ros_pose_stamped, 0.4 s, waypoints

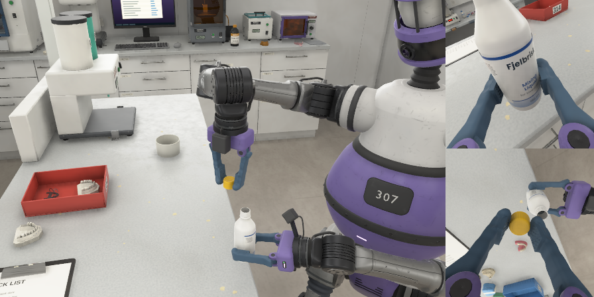R 519 -265 260, 0 0 -100, -5 100 0, 26. L 524 -224 96, 29 -94 -17, -96 -30 0, 41. Camera 1070 109 687, -72 -51 -47, -58 81 0
right_pose: {position: {x: 0.5193, y: -0.2650, z: 0.2602}, orientation: {x: -0.027, y: 1.000, z: -0.002, w: 0.000}}
right_gripper: {position: 0.0257}
left_pose: {position: {x: 0.5236, y: -0.2243, z: 0.0960}, orientation: {x: 0.617, y: -0.455, z: 0.517, w: 0.381}}
left_gripper: {position: 0.0406}

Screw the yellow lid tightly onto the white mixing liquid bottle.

right_pose: {position: {x: 0.5202, y: -0.2264, z: 0.2658}, orientation: {x: -0.081, y: 0.997, z: 0.000, w: 0.004}}
right_gripper: {position: 0.0000}
left_pose: {position: {x: 0.5235, y: -0.2243, z: 0.0961}, orientation: {x: 0.617, y: -0.454, z: 0.518, w: 0.381}}
left_gripper: {position: 0.0311}
